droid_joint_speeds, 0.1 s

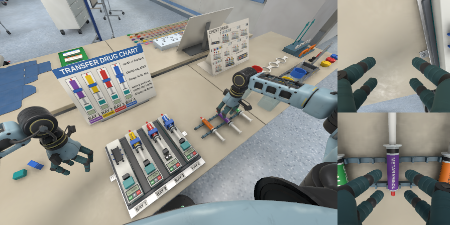R joints 68 70 -84 89 83 -75 -89, 470 -410 62, 0 1 -100, -33 94 1, 33, tips 19 -25 131, 19 25 131, -19 25 131, -19 -25 131. L joints 69 71 -82 123 -92 92 -43, 338 269 112, -23 1 -97, -8 -100 1, 53, tips 19 35 131, 19 -35 131, -19 -35 131, -19 34 131. Torso joints 679. Base. Camera 126 -18 611, 59 -14 -79, -24 -97 0

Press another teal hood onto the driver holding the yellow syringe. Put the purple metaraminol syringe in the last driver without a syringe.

[0.00, 0.00, 0.00, 0.00, 0.00, 0.00, 0.00, 0.70, 0.000, 0.000, 0.000, 0.000, 0.000, 0.000, 0.000, 0.000, 0.000, 0.000, 0.000, 0.000, -0.02, 0.15, 0.02, -0.53, -0.10, 0.09, -1.12, 0.53, 0.000, 0.000, 0.000, 0.000, 0.000, 0.000, 0.000, 0.000, 0.000, 0.000, 0.000, 0.000, 0.000, 0.000, 0.000, 0.00]
